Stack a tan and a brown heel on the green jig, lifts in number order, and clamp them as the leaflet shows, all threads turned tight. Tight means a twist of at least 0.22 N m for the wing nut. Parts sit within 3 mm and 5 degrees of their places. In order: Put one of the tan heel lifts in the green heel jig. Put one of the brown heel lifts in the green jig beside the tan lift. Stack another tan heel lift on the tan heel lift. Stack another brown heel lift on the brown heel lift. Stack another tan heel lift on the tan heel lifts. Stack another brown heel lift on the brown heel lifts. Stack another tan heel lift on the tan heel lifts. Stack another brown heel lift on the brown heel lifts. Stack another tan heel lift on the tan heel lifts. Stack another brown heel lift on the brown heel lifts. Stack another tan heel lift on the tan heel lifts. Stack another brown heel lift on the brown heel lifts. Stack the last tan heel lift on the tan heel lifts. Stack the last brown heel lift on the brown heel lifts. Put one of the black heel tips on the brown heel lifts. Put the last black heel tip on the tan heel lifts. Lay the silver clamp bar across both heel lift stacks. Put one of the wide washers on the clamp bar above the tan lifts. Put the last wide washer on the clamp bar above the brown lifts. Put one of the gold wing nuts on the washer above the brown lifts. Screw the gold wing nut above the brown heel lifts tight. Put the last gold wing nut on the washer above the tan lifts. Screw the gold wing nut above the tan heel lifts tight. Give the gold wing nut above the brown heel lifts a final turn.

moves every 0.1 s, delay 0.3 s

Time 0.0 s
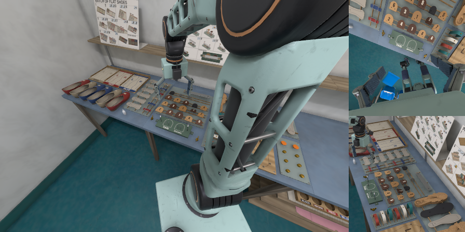C550 R496597362500600500597500526138e521500282

hold
B500501496
B502504486
B503507472
B505510458
B506513447
B508515437
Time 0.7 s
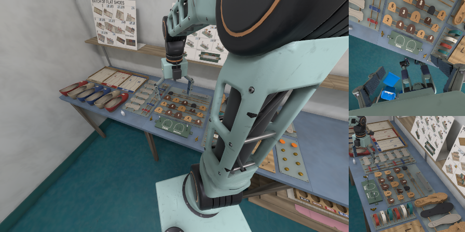C550 R496597362500600500597500526138e521500282

B509516433
B509518427
B509518426
B509517429
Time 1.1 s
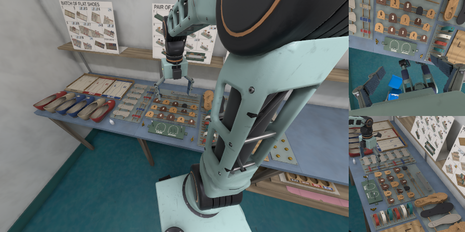C550 R496597362500600500597500526138e521500281

B509516434
B507514442
B506512451
B504509463
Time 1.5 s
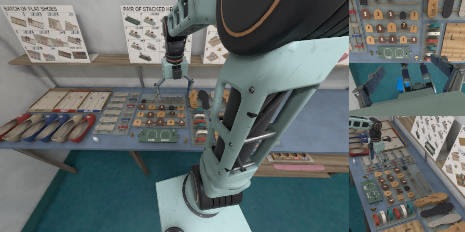C550 R496597362500600500597500526138e521500281

B503505477
B501502491
B500503498
B500507499
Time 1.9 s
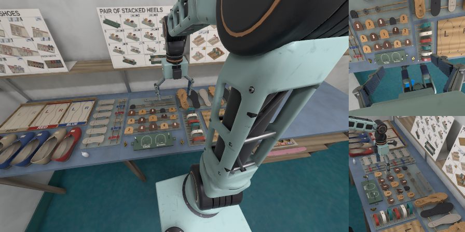C550 R497597362500600500597500526138e521500281

B501513497
B502519495
B502524493
B502527492
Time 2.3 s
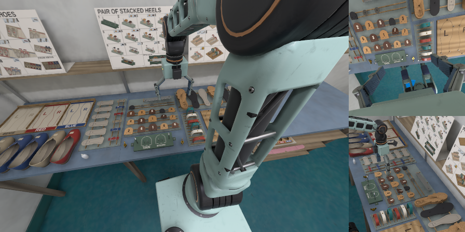C550 R496597362500600500597500526138e521500282

B503531491
B503533490
B503534490
B503535490
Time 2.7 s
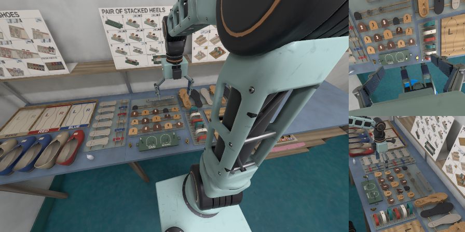C550 R496597362500600500597500526138e522500282

B504536489
B503535490
B503533490
B503531491
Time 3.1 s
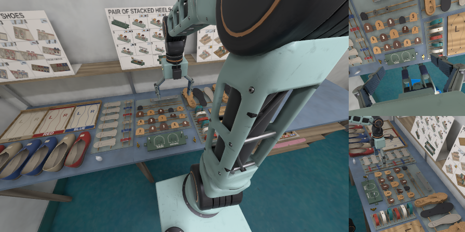C550 R496597362500600500597500526138e523500282

B503527492
B502523494
B501519495
B501514496
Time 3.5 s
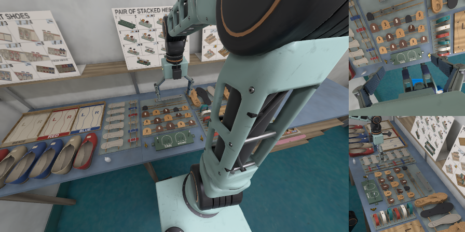C550 R497597362500600500597500526138e523500282

B501508497
hold
hold
hold
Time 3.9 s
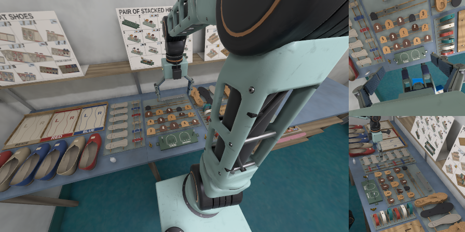C550 R497597362500600500597500526138e522500282

hold
hold
R494505499
R489511498
R486514498
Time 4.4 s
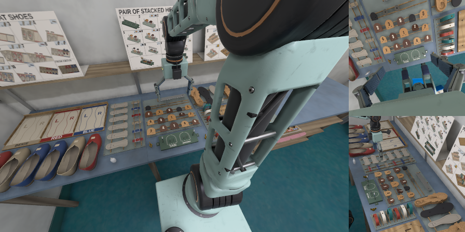C550 R496597362500600500597500526138e521500282

R486514498
R489510498
R493506499
hold
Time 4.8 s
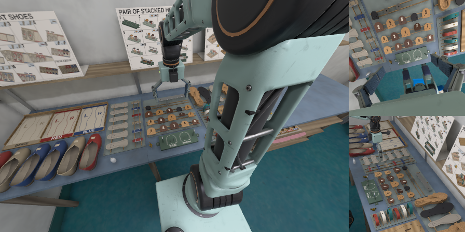C550 R493601361500600500597500526138e520501283

hold
hold
R500501499
R500504500e500503499
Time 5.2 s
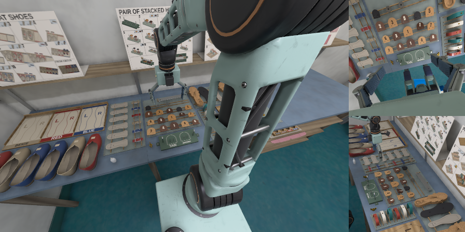C550 R489604361500600500597500526138e519501285

R500509500e500510499
R500516500500499500500e500517499
R500522500e500521500
R500526500e500521501
R500526500e500521502
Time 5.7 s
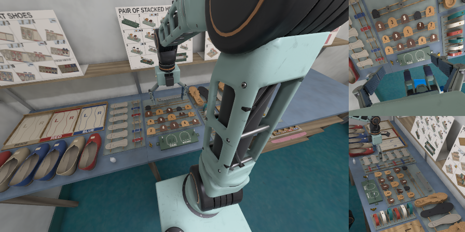C550 R489604361500600500597500526138e519501285

R500522500e500520500
R500519500e500520499
R500519500e500520499
R500519500e500520500
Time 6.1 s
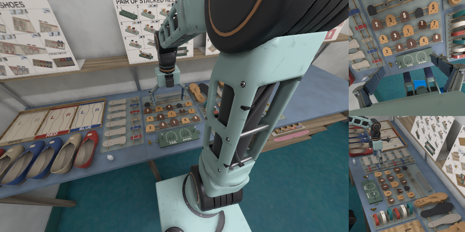C550 R489606360500600500596500527138e519501285

R500521500e500520500
R500520500e500520500
R500519500e500520500
R500519500e500520500
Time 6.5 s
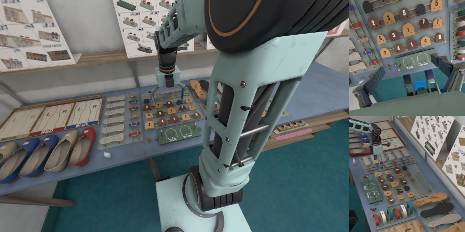C550 R489605360500600500596500527138e519502285

R500519500e500520500
R500516500e501520498
R500509500e501515497
R500503500
